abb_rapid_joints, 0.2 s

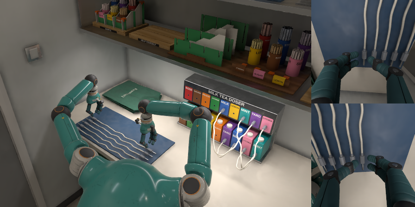R joints 140 27 -94 84 115 -82 102, 451 86 59, -1 -7 -100, 94 -34 1, 20, tips 0 -19 145, 12 18 146, -12 18 147. L joints 105 81 -66 61 91 -95 -15, 600 498 64, 5 6 -100, -94 34 -2, 20, tips 0 19 145, 12 -18 146, -12 -18 147. Torso joints 368. Base. Camera -595 -328 1060, 79 28 -55, 34 -94 0
T_ROB_R: MoveAbsJ [140.1,27.0,-93.6,84.3,115.0,-81.7,101.7], vmax, fine, tool0;
T_ROB_R: g_MoveTo 20.0;
T_ROB_R: Set_thumb [0.0,-19.4,145.4];
T_ROB_R: Set_index [11.5,17.9,146.4];
T_ROB_R: Set_middle [-11.5,17.5,146.6];
T_ROB_L: MoveAbsJ [104.6,80.8,-66.2,61.0,90.9,-94.9,-15.0], vmax, fine, tool0;
T_ROB_L: g_MoveTo 20.3;
T_ROB_L: Set_thumb [0.0,19.3,145.4];
T_ROB_L: Set_index [11.5,-18.3,146.3];
T_ROB_L: Set_middle [-11.5,-17.9,146.6];
Set_torso [367.8];
Set_base [0.0,0.0,0.0];

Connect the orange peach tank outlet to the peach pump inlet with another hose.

T_ROB_R: MoveAbsJ [139.3,26.7,-93.9,84.2,114.3,-81.0,101.7], vmax, fine, tool0;
T_ROB_R: g_MoveTo 20.1;
T_ROB_R: Set_thumb [0.0,-20.1,145.7];
T_ROB_R: Set_index [11.5,18.8,146.8];
T_ROB_R: Set_middle [-11.5,17.4,146.6];
T_ROB_L: MoveAbsJ [103.1,80.7,-66.1,61.5,90.9,-93.5,-13.9], vmax, fine, tool0;
T_ROB_L: g_MoveTo 20.5;
T_ROB_L: Set_thumb [0.0,20.1,146.2];
T_ROB_L: Set_index [11.5,-18.1,146.2];
T_ROB_L: Set_middle [-11.5,-17.6,146.5];
Set_base [0.1,-0.1,0.0];
